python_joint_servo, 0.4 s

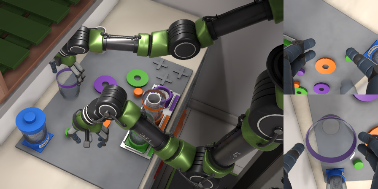R joints -24 49 43 -19 -56 -151, 747 45 942, 0 -1 -100, -100 -1 0, 95, tips 0 -57 145, 12 55 147, -12 56 147. L joints 3 5 120 -13 -86 -163, 520 271 979, 0 0 -100, 92 39 0, 54, tips 0 36 145, 12 -35 147, -12 -35 147. Torso joints 671. Base. Camera 233 692 1918, 18 -57 -80, -91 -41 9
right.servo_j([-0.422, 0.852, 0.749, -0.328, -0.972, -2.632])
right.gripper.move(0.095)
right.move_thumb(0.000, -0.057, 0.145)
right.move_index(0.012, 0.055, 0.147)
right.move_middle(-0.012, 0.056, 0.147)
left.servo_j([0.057, 0.082, 2.087, -0.221, -1.503, -2.854])
left.gripper.move(0.054)
left.move_thumb(0.000, 0.036, 0.145)
left.move_index(0.012, -0.035, 0.147)
left.move_middle(-0.012, -0.035, 0.147)
torso.move(0.671)
base.move(0.000, 0.000, 0.000)

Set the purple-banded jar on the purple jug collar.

right.servo_j([-0.421, 0.856, 0.713, -0.335, -0.939, -2.620])
right.gripper.move(0.097)
right.move_index(0.012, 0.056, 0.147)
left.move_middle(-0.012, -0.035, 0.146)
